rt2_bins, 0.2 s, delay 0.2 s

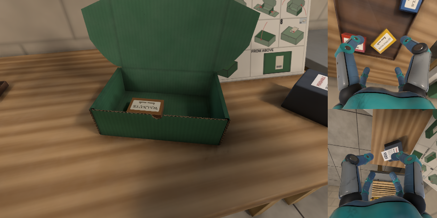R 425 -328 1089, 1 0 -100, 97 -26 1, 56, tips 0 -34 123, 34 0 123, 0 35 123, -34 0 123. L 397 674 888, 0 0 -100, -99 15 0, 100, tips 0 57 123, 57 0 123, 0 -57 123, -57 0 123. Base. Head 7 42. Camera 160 10 1049, 74 9 -67, 12 -99 0

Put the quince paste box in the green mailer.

0 128 128 128 128 128 128 142 128 128 128 128 128 128 128 128 128 128 128 128 128 128 101 130 127 128 52 128 128 128 128 128 128 128 128 128 128 128 128 128 128 128 128 128
